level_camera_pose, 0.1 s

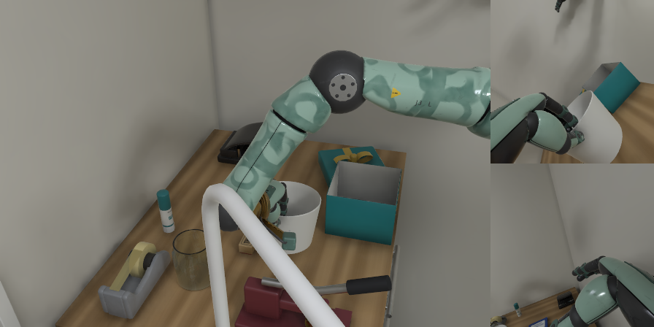R 453 238 918, -79 46 -41, -52 -14 84, 81, tips 13 -10 103, 18 89 104, 3 90 105. L 27 517 639, 13 94 33, -35 35 -87, 0, tips 13 -35 103, 18 -46 105, 3 -47 104. Camera 1484, -3 53 84, 100 5 0
R613560480421546459448486584081t500500500i500500500m500500500 L507629410513594533465535413000t500500500i500500500m500500500

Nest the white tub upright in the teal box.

L509618412516593532458535416000t501491497i499507497m500503499
